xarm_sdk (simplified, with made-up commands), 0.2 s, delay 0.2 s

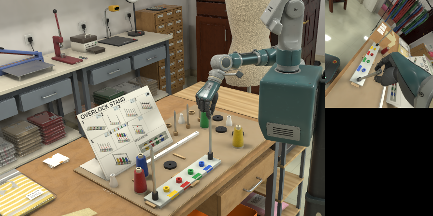R 379 -147 244, 1 0 -100, 26 97 1, 6, tips 11 31 125, 22 58 126, 7 44 69, -10 41 62, -22 40 56. Base. Camera -174 1250 941, 44 -80 -40, -89 -46 -6
arm.set_servo_cartesian([379.0, -147.3, 244.1, 179.7, 0.3, 165.2])
arm.set_gripper_position(51)
arm.move_thumb(10.7, 30.7, 124.9)
arm.move_index(22.1, 58.5, 126.2)
arm.move_middle(6.5, 44.4, 69.0)
arm.move_ring(-9.9, 40.8, 62.0)
arm.move_little(-21.6, 40.2, 56.0)
base.move(0.0, 0.0, 0.0)

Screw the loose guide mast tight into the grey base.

arm.set_gripper_position(0)
arm.move_thumb(16.5, 48.4, 122.8)
arm.move_index(21.0, 38.9, 121.1)
arm.move_middle(6.6, 44.3, 68.2)
arm.move_ring(-10.1, 40.7, 61.3)
arm.move_little(-21.3, 40.3, 56.1)
base.move(0.0, 0.1, 0.0)
